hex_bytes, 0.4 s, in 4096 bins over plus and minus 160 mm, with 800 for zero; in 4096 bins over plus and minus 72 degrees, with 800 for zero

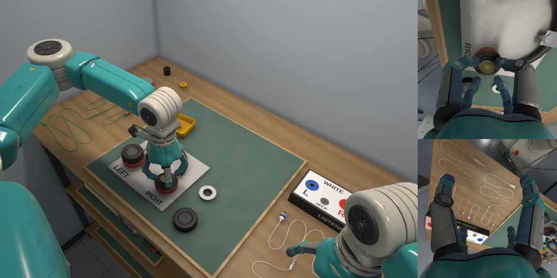R 206 481 162, 0 100 0, -57 0 82, 126, tips 0 -73 123, 72 0 123, 0 72 123, -72 0 123. L -83 585 466, 0 100 0, -27 0 96, 41, tips 0 27 123, 27 0 123, 0 -27 123, -27 0 123. Base. Camera 1458, 3 70 71, 100 -5 0

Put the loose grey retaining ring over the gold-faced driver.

8008008008008008000008008008008008008008008008008008008005506D27ED8038006CE82980084D80085A8008008007B38007A6800800800800800
